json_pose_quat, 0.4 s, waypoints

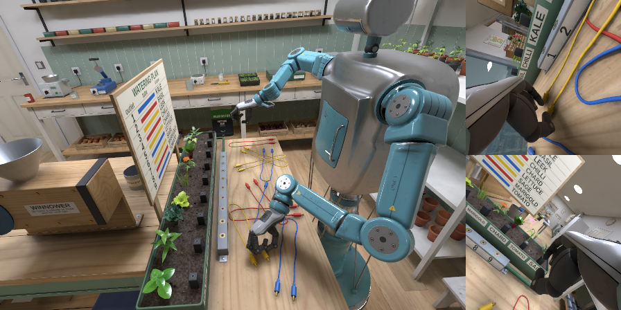R 444 -332 175, 36 0 -93, 93 0 36, 12, tips 17 28 106, 18 66 108, 6 44 74. L 407 304 13, -4 49 -87, -92 -36 -15, 8, tips 17 -31 107, 18 -63 108, 6 -44 74. Base. Camera 479 717 652, 1 -84 -54, -100 3 -7
{"right": {"position": [0.444, -0.332, 0.175], "rotation": [0.131, 0.695, 0.696, 0.129], "gripper": 0.012, "thumb": [0.017, 0.028, 0.106], "index": [0.018, 0.066, 0.108], "middle": [0.006, 0.044, 0.074]}, "left": {"position": [0.407, 0.304, 0.013], "rotation": [0.198, -0.809, 0.531, 0.157], "gripper": 0.008, "thumb": [0.017, -0.031, 0.107], "index": [0.018, -0.063, 0.108], "middle": [0.006, -0.044, 0.074]}, "base": [0.000, 0.000, 0.000]}

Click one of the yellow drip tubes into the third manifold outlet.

{"right": {"thumb": [0.017, 0.027, 0.107]}, "left": {"position": [0.407, 0.303, 0.001], "rotation": [0.198, -0.807, 0.533, 0.157], "gripper": 0.005, "thumb": [0.017, -0.034, 0.106], "index": [0.018, -0.061, 0.108]}}
